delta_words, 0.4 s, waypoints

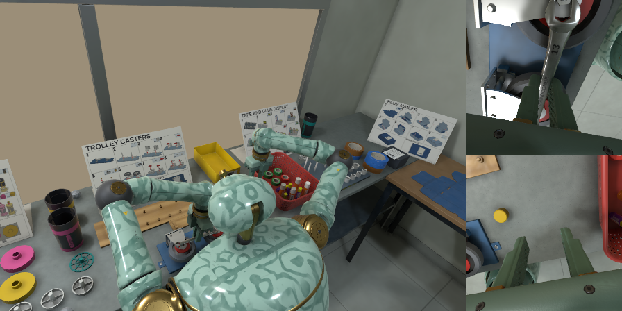R 172 750 897, -1 100 1, 84 0 55, 40. L -47 849 659, -10 99 -8, 53 -1 -85, 13. Base. Camera 926, 6 58 81, 99 -10 0

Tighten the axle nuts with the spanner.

R right 0 L left 2 up 1 away 11 cw 7 close 12 B500500500
